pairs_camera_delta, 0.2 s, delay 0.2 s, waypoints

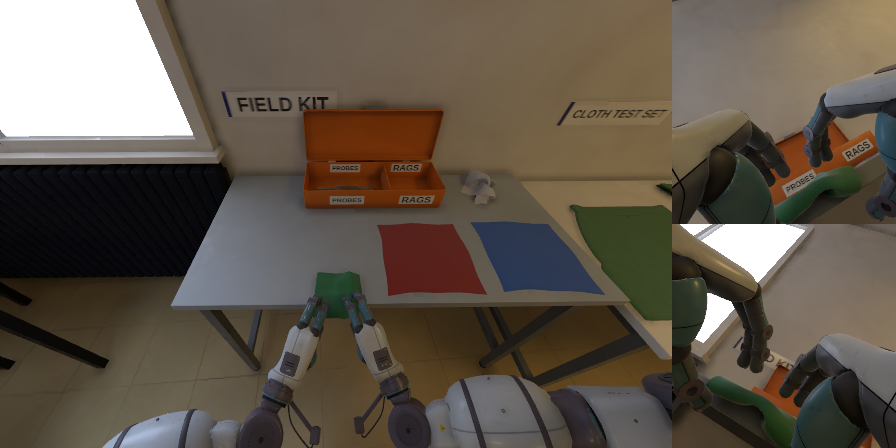R 45 241 648, -30 -29 91, -16 -92 -35, 69, tips 22 13 153, 30 102 155, 6 103 155. L -39 244 627, 30 -25 92, -16 94 31, 56, tips 22 -20 153, 30 -96 155, 6 -97 155. Base. Head 0 45. Camera 1448, 0 -71 -71

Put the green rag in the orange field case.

R: position x=-4 y=+0 z=+0 rotation rx=+0.0 ry=+0.2 rz=+0.3 grip=+1 thumb thumb_x=+0 thumb_y=+0 thumb_z=+0 index index_x=+0 index_y=+0 index_z=+0 middle middle_x=+0 middle_y=+0 middle_z=+0 | L: position x=+4 y=+1 z=+16 rotation rx=+2.5 ry=+0.7 rz=-0.7 grip=+15 thumb thumb_x=+0 thumb_y=+7 thumb_z=+0 index index_x=+0 index_y=-7 index_z=+0 middle middle_x=+0 middle_y=-7 middle_z=+0 | base forward=+0 left=+0 turn_left=+0.0
